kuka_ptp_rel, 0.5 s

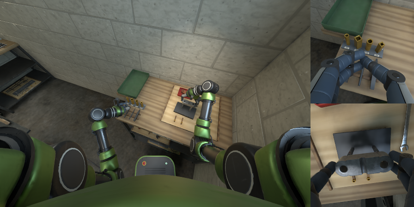R joints 14 13 107 39 -103 116, 547 -266 156, 5 -2 -100, -44 -90 0, 91, tips 0 -54 145, 12 54 146, -12 55 147. L joints 21 -12 128 58 -94 57, 499 220 189, 74 -14 -66, -18 -98 0, 0, tips 0 5 145, 12 -4 146, -12 -4 146. Torso joints 717. Base. Head 0 58. Camera 103 -1 848, 53 0 -85, 0 -100 0

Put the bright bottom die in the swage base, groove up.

R: PTP_REL {A1 0.02, A2 -1.35, A3 -2.60, A4 -0.83, A5 3.80, A6 -1.60}
R: GRIP(76.8)
L: GRIP(0.5)
